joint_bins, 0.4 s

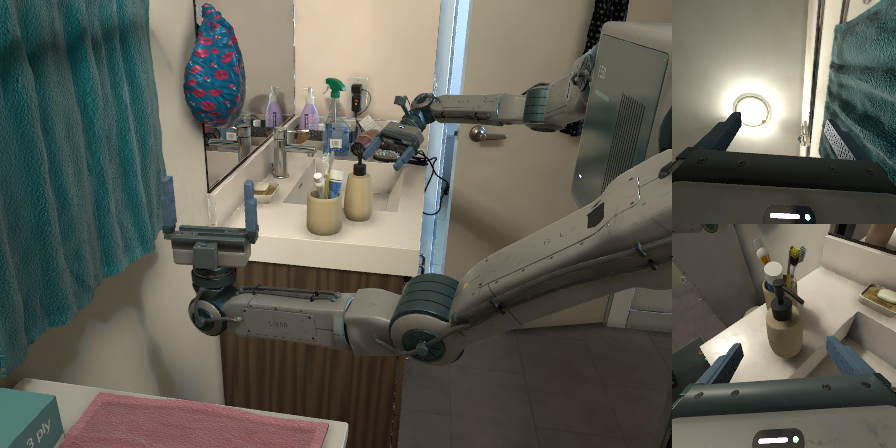R joints 4 71 53 -52 81 -94, 491 -718 148, 52 63 -57, 77 -64 0, 110. L joints 42 -18 36 -13 100 -110, 689 19 313, 0 0 100, 100 9 0, 110. Torso joints 822. Camera 381 760 597, 14 -91 -40, -99 -16 2

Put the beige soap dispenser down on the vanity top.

done
